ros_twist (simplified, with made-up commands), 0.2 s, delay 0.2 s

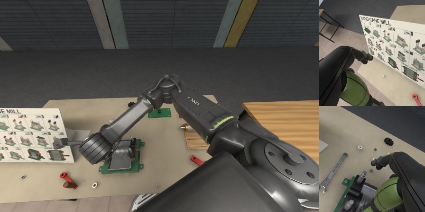R 398 78 945, 12 22 -97, 91 -40 2, 96, tips 16 -11 124, 24 105 125, 6 105 126, -10 40 65, -21 39 60. L 413 337 1152, 0 0 -100, -83 -56 0, 96, tips 15 10 123, 24 -103 125, 6 -104 125, -10 -40 66, -21 -40 59. Base. Head -28 47. Camera 93 -33 1419, 60 -32 -73, -47 -88 0

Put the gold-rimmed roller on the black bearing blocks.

right_twist: {linear: {x: 0.160, y: -0.174, z: 0.000}, angular: {x: -0.02, y: -0.03, z: 0.00}}
right_gripper: {position: 0.077}
right_thumb: {thumb_x: 0.000, thumb_y: 0.051, thumb_z: 0.000}
right_index: {index_x: 0.000, index_y: -0.055, index_z: 0.000}
right_middle: {middle_x: 0.000, middle_y: -0.046, middle_z: -0.002}
right_ring: {ring_x: 0.000, ring_y: 0.000, ring_z: 0.000}
right_little: {little_x: 0.000, little_y: 0.000, little_z: 0.000}
left_twist: {linear: {x: 0.000, y: 0.000, z: 0.000}, angular: {x: 0.00, y: 0.00, z: 0.00}}
left_gripper: {position: 0.096}
left_thumb: {thumb_x: 0.000, thumb_y: 0.000, thumb_z: 0.000}
left_index: {index_x: 0.000, index_y: 0.000, index_z: 0.000}
left_middle: {middle_x: 0.000, middle_y: 0.000, middle_z: 0.000}
left_ring: {ring_x: 0.000, ring_y: 0.000, ring_z: 0.000}
left_little: {little_x: 0.000, little_y: 0.000, little_z: 0.000}
cmd_vel: {linear: {x: 0.000, y: 0.000}, angular: {z: 0.00}}
head: {pan: 0.00, tilt: 0.00}
